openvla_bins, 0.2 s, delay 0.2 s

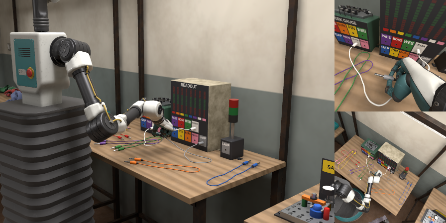R -40 123 1882, -27 80 54, 80 -13 58, 2, tips 18 34 106, 19 57 108, 7 44 64, -10 41 58, -21 40 52. Base. Camera 1435, 0 -98 -21

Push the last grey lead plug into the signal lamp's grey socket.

142 131 103 129 163 135 0 129 130 126 128 125 126 128 128 128 128 128 128 128 129 127 128 128 128
